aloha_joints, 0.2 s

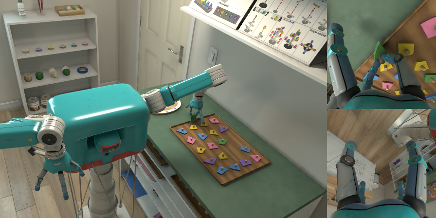R joints 115 78 -77 117 125 -98 -23, 341 -245 323, 0 0 -100, 0 100 0, 126, tips 0 -73 123, 72 0 123, 0 72 123, -72 0 123. L joints 123 86 104 111 72 47 -74, -81 636 59, -1 0 -100, 1 100 0, 6, tips 0 10 123, 91 0 112, 0 -10 122, -91 0 113. Torso joints 447. Base. Camera 1044 -319 1094, -69 44 -57, 48 87 9
[2.149, 1.497, 1.816, 1.944, 1.255, 0.817, -1.298, 0.05, 0.000, 0.010, 0.123, 0.091, 0.000, 0.112, 0.000, -0.010, 0.122, -0.091, 0.000, 0.113, 2.006, 1.355, -1.340, 2.050, 2.187, -1.702, -0.410, 1.00, 0.000, -0.073, 0.123, 0.072, 0.000, 0.123, 0.000, 0.072, 0.123, -0.072, 0.000, 0.123, 0.447, 0.000, 0.000, 0.000]

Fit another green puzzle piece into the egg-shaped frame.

[2.142, 1.512, 1.713, 1.933, 1.245, 0.914, -1.345, 0.00, 0.000, -0.002, 0.116, 0.086, 0.000, 0.116, 0.000, 0.006, 0.112, -0.086, 0.000, 0.117, 2.008, 1.355, -1.340, 2.052, 2.188, -1.702, -0.408, 1.00, 0.000, -0.073, 0.123, 0.072, 0.000, 0.123, 0.000, 0.072, 0.123, -0.072, 0.000, 0.123, 0.447, 0.000, 0.000, 0.000]
